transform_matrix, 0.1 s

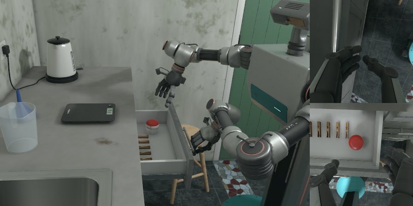R 520 -237 168, 36 -1 -93, -4 -100 0, 102, tips 0 -60 145, 23 59 147, 0 59 147, -23 59 147. L 419 -34 -4, 44 -25 -87, -89 4 -46, 3, tips 0 12 145, 23 -8 146, 0 -9 146, -23 -10 146. Base. Camera 921 964 736, -26 -87 -42, -96 26 4
right matrix: 0.933 -0.038 0.359 0.520 -0.036 -0.999 -0.012 -0.237 0.359 -0.002 -0.933 0.168; gripper: 0.102; thumb: 0.000 -0.060 0.145; index: 0.023 0.059 0.147; middle: 0.000 0.059 0.147; ring: -0.023 0.059 0.147
left matrix: -0.148 -0.888 0.436 0.419 -0.968 0.040 -0.247 -0.034 0.202 -0.459 -0.865 -0.004; gripper: 0.003; thumb: 0.000 0.012 0.145; index: 0.023 -0.008 0.146; middle: 0.000 -0.009 0.146; ring: -0.023 -0.010 0.146
base: 0.000 0.000 0.000

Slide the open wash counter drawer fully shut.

right matrix: 0.942 -0.038 0.333 0.523 -0.037 -0.999 -0.009 -0.262 0.333 -0.004 -0.943 0.193; gripper: 0.110; thumb: 0.000 -0.065 0.145; index: 0.023 0.063 0.147; middle: 0.000 0.063 0.146; ring: -0.023 0.063 0.146
left matrix: -0.147 -0.889 0.434 0.477 -0.968 0.039 -0.248 -0.043 0.203 -0.456 -0.866 -0.004; gripper: 0.008; thumb: 0.000 0.013 0.145; index: 0.023 -0.012 0.147; middle: 0.000 -0.012 0.147; ring: -0.023 -0.012 0.147
